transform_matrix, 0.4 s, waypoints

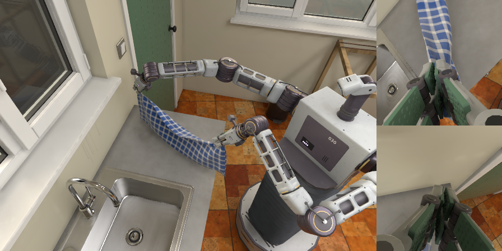R 645 -797 1162, 18 -56 -81, -96 -29 -1, 2. L 475 -264 1164, 33 -51 -79, -94 -29 -21, 2. Camera 974 276 2090, -35 -56 -75, -85 52 1
right matrix: 0.234 -0.956 0.180 0.645 -0.773 -0.295 -0.562 -0.797 0.590 -0.008 -0.807 1.162; gripper: 0.002
left matrix: 0.121 -0.936 0.331 0.475 -0.809 -0.286 -0.514 -0.264 0.576 -0.205 -0.791 1.164; gripper: 0.002

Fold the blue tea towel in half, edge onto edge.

right matrix: 0.030 -0.999 0.031 0.576 -0.848 -0.042 -0.528 -0.793 0.529 -0.011 -0.848 1.162; gripper: 0.000
left matrix: -0.163 -0.932 0.323 0.545 -0.830 -0.048 -0.556 -0.235 0.534 -0.359 -0.766 1.163; gripper: 0.005
